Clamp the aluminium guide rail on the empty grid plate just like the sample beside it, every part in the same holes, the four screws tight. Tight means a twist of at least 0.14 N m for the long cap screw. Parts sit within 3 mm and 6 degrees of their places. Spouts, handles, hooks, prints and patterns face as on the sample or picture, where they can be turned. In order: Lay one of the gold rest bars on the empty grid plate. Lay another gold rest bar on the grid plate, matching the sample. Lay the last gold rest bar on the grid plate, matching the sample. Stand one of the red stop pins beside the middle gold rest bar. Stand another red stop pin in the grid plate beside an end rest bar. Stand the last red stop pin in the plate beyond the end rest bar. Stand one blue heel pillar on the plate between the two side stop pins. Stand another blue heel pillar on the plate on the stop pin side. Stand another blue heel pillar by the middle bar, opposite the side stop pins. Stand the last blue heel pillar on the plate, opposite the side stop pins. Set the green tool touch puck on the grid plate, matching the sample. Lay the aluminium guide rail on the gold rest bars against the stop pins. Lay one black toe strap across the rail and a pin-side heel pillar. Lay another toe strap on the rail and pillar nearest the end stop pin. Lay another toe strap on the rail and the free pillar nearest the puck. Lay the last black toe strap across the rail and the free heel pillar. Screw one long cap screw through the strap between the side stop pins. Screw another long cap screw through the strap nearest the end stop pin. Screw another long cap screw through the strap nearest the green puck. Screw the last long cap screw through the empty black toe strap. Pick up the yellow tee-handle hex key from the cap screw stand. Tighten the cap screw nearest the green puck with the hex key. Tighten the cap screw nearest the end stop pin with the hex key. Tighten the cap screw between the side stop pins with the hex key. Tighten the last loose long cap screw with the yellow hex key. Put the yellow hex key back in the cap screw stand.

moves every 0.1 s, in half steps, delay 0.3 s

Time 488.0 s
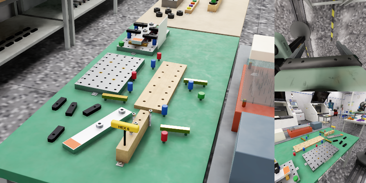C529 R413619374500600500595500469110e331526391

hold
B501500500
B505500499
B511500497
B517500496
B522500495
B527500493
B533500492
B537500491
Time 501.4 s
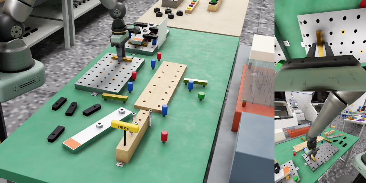C529 R489669630509600497468500405031e422544628

R522462487
R548468472498498500500
R574480457498496498500
R591492449499496496509
R598498444499496496500
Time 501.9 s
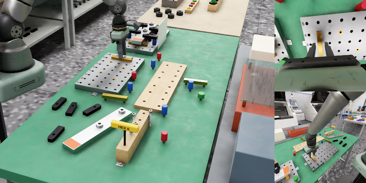C529 R492662628510599497468500405031e421542625

R598496442499496496500
R598496442500496496500
R600498444500496496500
R600498444499496496500
R598498444499496496500
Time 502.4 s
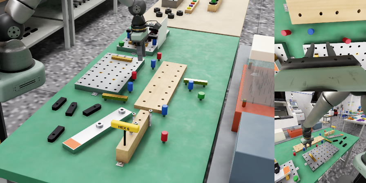C529 R518660613513599496472500404040e438551619

R598498444499494496500
R598498444500494496500
R600498442500496496500
R598498442499496494500
R591504451499496494500
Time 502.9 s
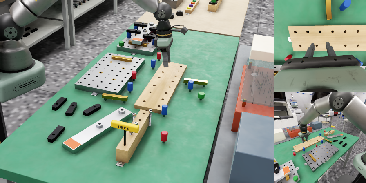C529 R545659597515599496477500403040e456567609

R580510457
R550520472500498496500
R517522490
R504512502
R502510502
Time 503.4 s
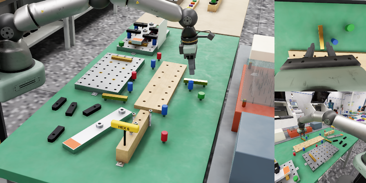C529 R569661583518598496480500402040e469592594

R500504502500500500500
R500500502
hold
hold
hold
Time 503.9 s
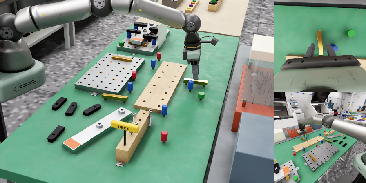C529 R570664583519598496480500402040e470593594

hold
R500512500
R500526500
R500532500
R500526500
R500516500
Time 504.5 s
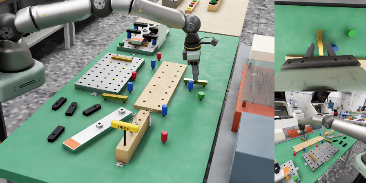C529 R570667583519598496480500402040e470595594

hold
hold
R500500500500500500460
hold
hold
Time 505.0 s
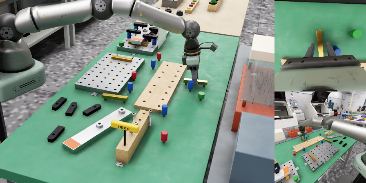C529 R570671583519598496480500402040e470596594

hold
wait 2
R500482500
R496464500
R475456505500502500500
R448460512
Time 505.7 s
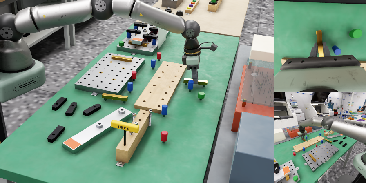C529 R570670583519598496480500402017e470596594

R419470518500502500500e447388552
R399482522500504500500
R388488525498506500500
R386490522
R384492524500504502500
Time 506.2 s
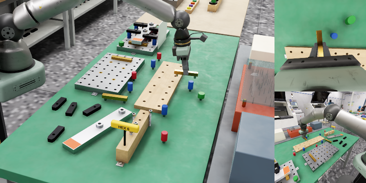C529 R553661586520598496478501402017e459571604

R384492524500506502500
R386490524500506502500
R386490524
R386492524500504502500
R386492526500506502500
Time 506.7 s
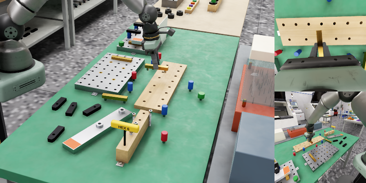C529 R522659593520598495474500404017e438548611

R386492524
R388492523500504502500
R405502521500504502500
R425516517500504500500
R457526509
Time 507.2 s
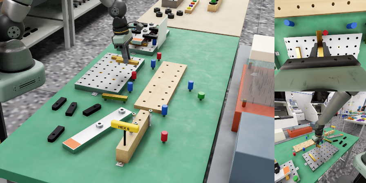C529 R490657600519598494470500405017e416534612

R486526502
R500520500
R500512500
hold
hold
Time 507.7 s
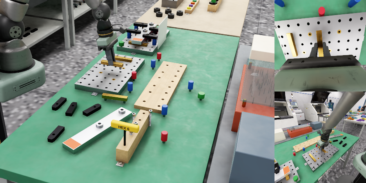C529 R479663602519598494468500405017e413533612

hold
R502502500
R502508500
R500514500
R498516500
R500518500
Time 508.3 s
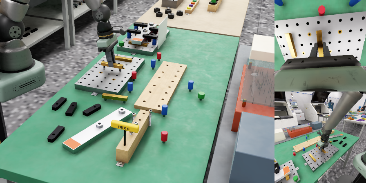C529 R480664602519598494468500405017e415534613

R500518500
R500512500
hold
hold
R500504500500500500514
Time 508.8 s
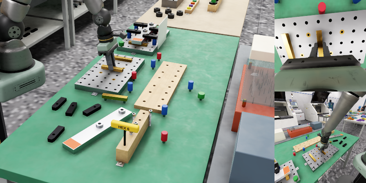C529 R480668602519598494468500405017e418536613

hold
hold
hold
R500490500
R500474500
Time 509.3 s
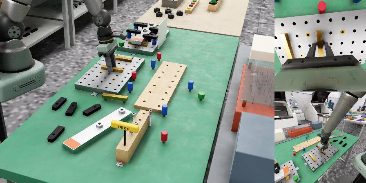C529 R480669602519598494468500405031e419536613

R502464486502500502500
R505464458501498504500
R509474429501496506500
R510486404503494510500
R514494389503494512500
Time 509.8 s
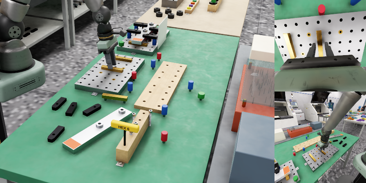C529 R480663600518598494468500405031e415533609

R514496385503492510500
R512496387503492510500
R512498387503494510500
R512502389503494510500e547524459
R511508395503494510500e549530462
